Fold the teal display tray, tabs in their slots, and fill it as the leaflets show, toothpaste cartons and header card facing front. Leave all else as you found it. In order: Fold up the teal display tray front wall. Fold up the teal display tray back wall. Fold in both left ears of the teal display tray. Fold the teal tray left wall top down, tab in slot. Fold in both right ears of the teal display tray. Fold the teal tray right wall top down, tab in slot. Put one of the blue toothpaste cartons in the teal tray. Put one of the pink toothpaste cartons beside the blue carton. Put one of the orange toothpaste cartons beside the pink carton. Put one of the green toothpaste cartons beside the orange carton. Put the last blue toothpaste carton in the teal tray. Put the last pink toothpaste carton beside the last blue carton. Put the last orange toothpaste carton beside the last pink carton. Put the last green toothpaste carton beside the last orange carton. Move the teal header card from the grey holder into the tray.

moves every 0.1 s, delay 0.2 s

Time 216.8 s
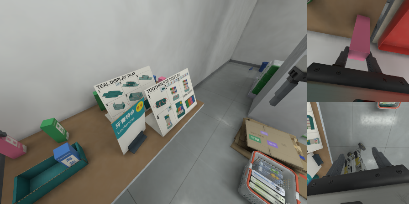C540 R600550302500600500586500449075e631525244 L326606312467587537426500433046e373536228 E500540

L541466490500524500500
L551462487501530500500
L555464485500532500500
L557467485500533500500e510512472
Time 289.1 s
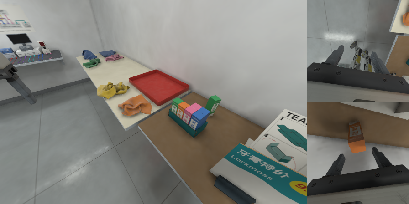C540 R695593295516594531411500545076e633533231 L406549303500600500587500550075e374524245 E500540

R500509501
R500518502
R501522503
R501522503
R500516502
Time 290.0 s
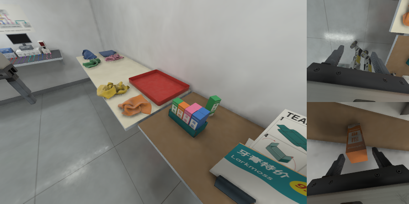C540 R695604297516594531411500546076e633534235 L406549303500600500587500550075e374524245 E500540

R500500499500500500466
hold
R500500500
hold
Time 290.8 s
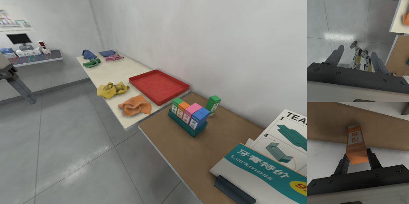C540 R695605297516594531411500546047e633534236 L406549303500600500587500550075e374524245 E500540

R486472514500502500500
R479471520500503500500
R471472529500503500500
R465472534500504499500
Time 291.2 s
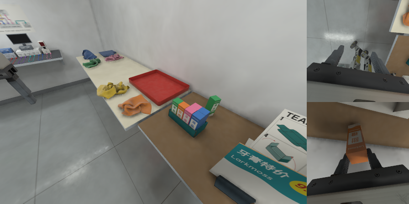C540 R691596301517594530412500547047e633533233 L406549303500600500587500550075e374524245 E500540

R460474538500504499500
R457477538500505499500
R455481537499505500500
R455482537499505500500
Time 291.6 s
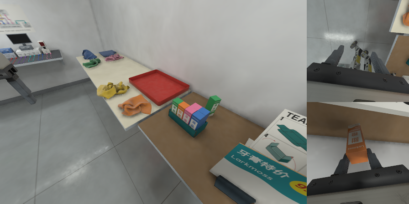C540 R676585315520594529415502552047e633533234 L406549303500600500587500550075e374524245 E500540

R454483536500505499500
R452484534500504499500
R451485533500504499500e493495531 Le500500499
R450486533499505499500e490493534
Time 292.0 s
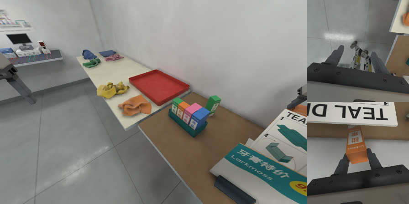C540 R656577331523594526419504559047e632533244 L406549303500600500587500550075e374524245 E500540

R450486531499505499500
R448487530500505500500
R448487529500505500500
R447488527499505499500
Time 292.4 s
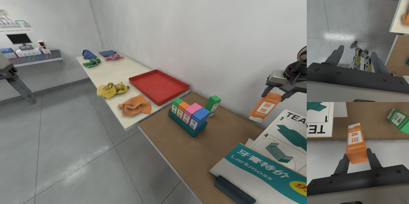C540 R632571346526594523424505565047e626530263 L406549303500600500587500550075e374524245 E500540

R446488525499505499500
R445488524500505499500
R445488523500504499500e469490536
R445489522499504499500e465489534
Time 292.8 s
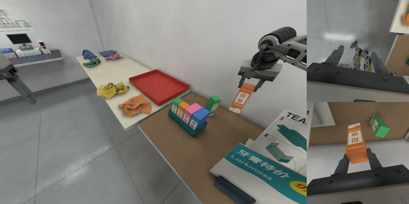C540 R609566357529594520429507570047e616528279 L406549303500600500587500550075e374524245 E500540

R444490520499505500500e461489533
R443490519500505499500
R442490518500505499500
R442492516499505499500
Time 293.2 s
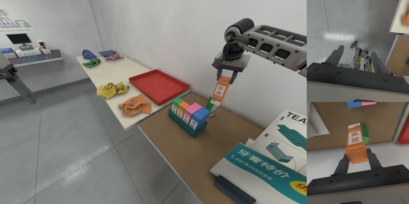C540 R585561366531593517435509575047e599523293 L406549303500600500587500550075e374523245 E500540

R443496515499504500500
R447499512500504499500
R464502508
R482503504500501500500
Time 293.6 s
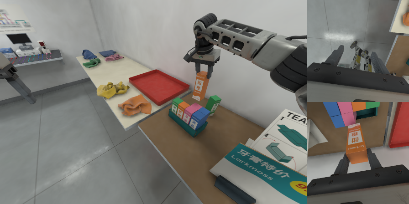C540 R561559372533593513440510579047e577521303 L406549303500600500587500550075e374523245 E500540

R496503501
hold
R500500500
hold
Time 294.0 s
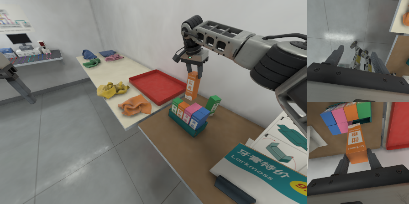C540 R557560373533593513441510580047e572521304 L406549303500600500587500550075e374523245 E500540

R500501500 Le499496497
R499512500500499500500
R498525499500498500500
R498534498
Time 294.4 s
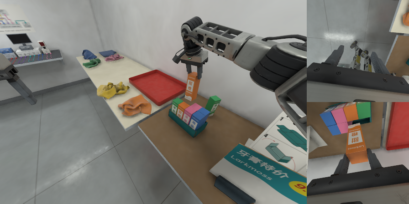C540 R557562374533593513441510580047e572522304 L406550303500600500587500550075e374524245 E500540

R498534498500499500500
R498535497
R499535496
R500533498
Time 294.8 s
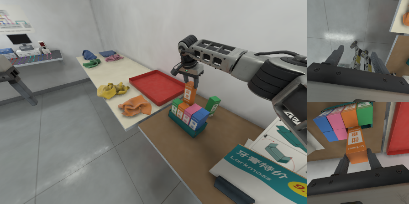C540 R556578373533593514439510579047e576530304 L406550303500600500587500550075e374524245 E500540

R499530499
R499528499
R499527498
R500527498
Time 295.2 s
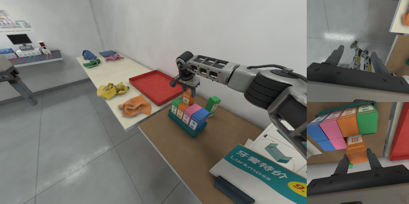C540 R556592372534593514439510579047e576537304 L406550303500600500587500550075e374524245 E500540

R500526498
R499519499
R499510499
R500506499
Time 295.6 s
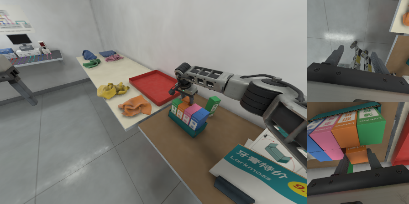C540 R556602372534593514439510579047e576541304 L406550303500600500587500550075e374524244 E500540

R500506499
R500504500
hold
hold
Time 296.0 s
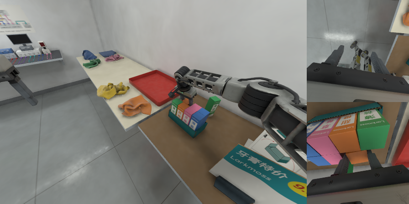C540 R556605372533593514439510579047e575543304 L406550303500600500587500550075e374524245 E500540

R499500500500500500510
R499500500500500500508
R500500500
hold
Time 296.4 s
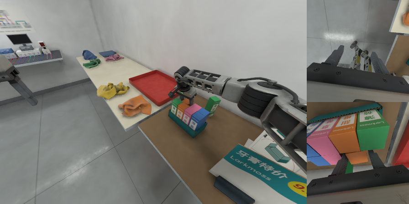C540 R555605372534593514439510579055e575543304 L406550303500600500587500550075e374524245 E500540

hold
hold
R500488499500499500500 L500505507500491500500
R501474498499497500500 L500512514500481500500
R505462494496491500500 L500519522500470500500
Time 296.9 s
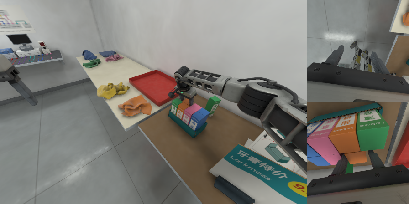C540 R556605372533593514439510579055e575543304 L406550303500600500586500551075e374524245 E500540

R508458487493483499500 L501523528500462500500
R513460481490474499500 L501525531500459500500
R516467476488468499503 L501525531500458500500
R517473474487464499500 L500526531501457500500
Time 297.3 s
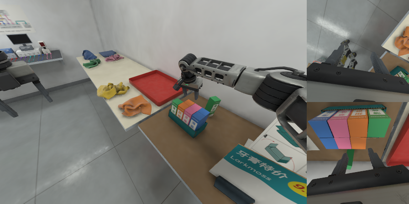C540 R559586367531594513422517560055e585534301 L406560315500600499547501588075e376522252 E500540

R517478473487463499500 L501526532501457500500e509494522
R517481473487462499500 L500526532501458500500e510495523
R518484473487462499504 L500524532501458500500
R518486473488462500500 L501525531500457500500
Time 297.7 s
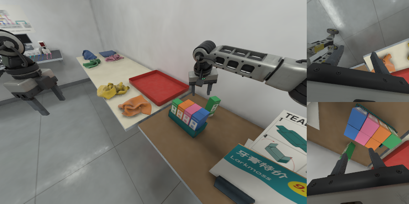C540 R565577357527596512404525516058e596529296 L406570326500600499493501600075e379521259 E500540

R518487472489462500503 L501526532500457500500
R518487472489462500500 L501526532501457500500
R517487473490462500500 L500526532501458501500
R517487473491462501500 L500525532501458501500
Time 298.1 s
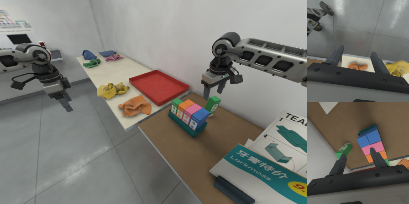C540 R573571345521597509412523458065e607527287 L407581340500600499436501577075e384521270 E500540

R517487473491462501505 L501524531501459500500e521507527
R517487473491461501500 L501520525501466500500e519505522
R517487473492461501500 L500515518501475500500
R517487473493461502500 L500508509501487500500
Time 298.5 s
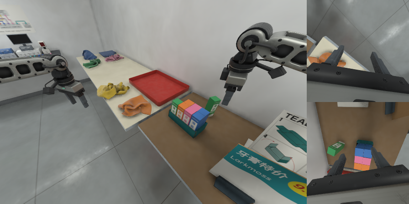C540 R581565332515599507456513411070e619525275 L407592354500600500402500522075e394525284 E500540

R517487473493461502505 L500502503500496500500
R518487473494461502500
R518487474495461502500
R517487473495461502500
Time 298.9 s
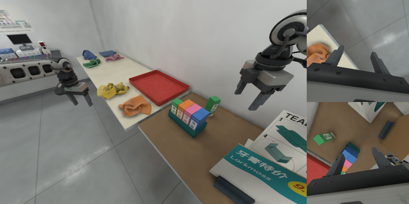C540 R588559320509600504511503401075e625526263 L407594356500600500401500510075e396526286 E500540

R517487473495461502500
R517487473496460503500
R517488474497462503500
R514490479498469502500
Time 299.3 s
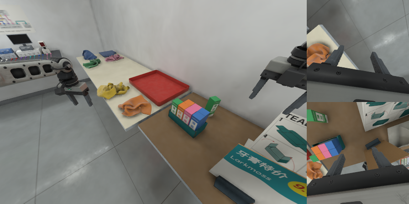C540 R595554310504600502558499418075e629527255 L407594356500600500401500510075e396526286 E500540

R510493485498477502500e503498484
R505496492499487501500e501496490 L500500501
hold
hold
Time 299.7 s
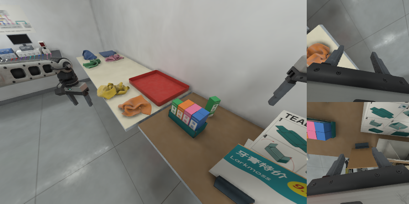C540 R600551302500600500586500449075e631528246 L407595356500600500401500510075e396526286 E500540

hold
hold
B501500496
B502500488
B503500478
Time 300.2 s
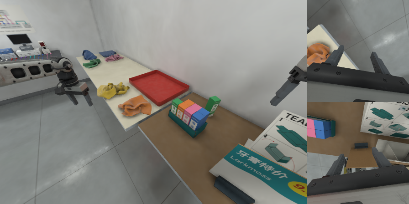C540 R600550302500600500587500450075e631527245 L407594356500600500401500510075e397526287 E500540

R501501500 L501500500 B504500470
R501500499 L501500500 B505500462
L501500501 B506500454
B507499447
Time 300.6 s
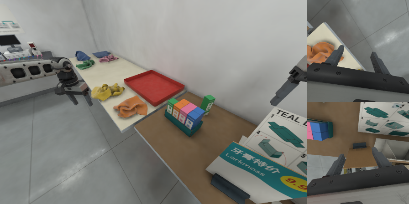C540 R600550302500600500587500450075e631527245 L407594356500600500401500510075e397526286 E500540

B508499441
R501501500 L501500500 B509500435
B510500429
R500500499 B511499424
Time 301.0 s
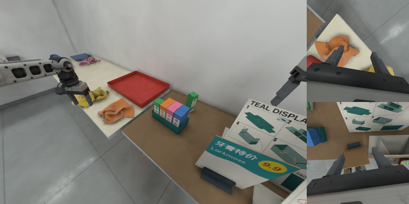C540 R600550302500600500587500450075e632527242 L407594356500600500401500510075e398526290 E500540

B511499421
B511499419
L500500500 B511499417
B511499416
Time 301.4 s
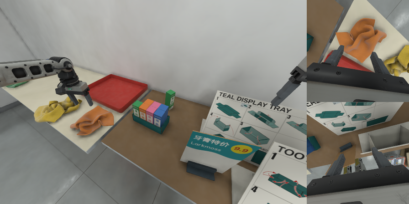C540 R600550301500600500587500450075e632527241 L407594356500600499401500510075e399526290 E500540

B511499417
B512499418
B511499420
B511500422
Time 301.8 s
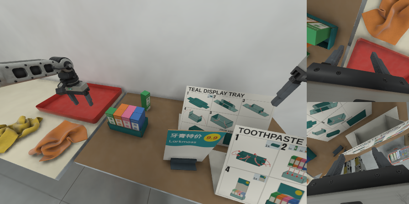C540 R600550301500600501587500450075e631527244 L407594356500600499401500510075e397526287 E500540

B510500427
B509500432
B508499437
R500500500 B508499443
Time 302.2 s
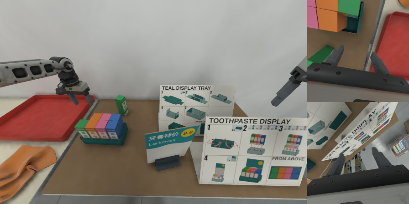C540 R600550301500600501587500450075e631527244 L407594356500600499401500510075e397526287 E500540

B507499450
L499500500 B506500458
R499500500 B505500466
L499500499 B504500474
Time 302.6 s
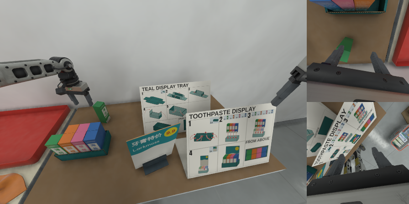C540 R600550302500600501587500450075e632527243 L407594356500600499401500510075e398526288 E500540

L499500499 B502500483
R499500501 B501500491
L498500499
hold
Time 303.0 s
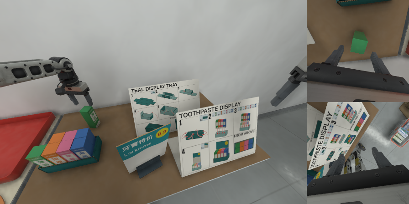C540 R600550302500600500587500450075e631527244 L407594356500600499401500510075e397526286 E500540

L500500500
hold
hold
hold
L497509497
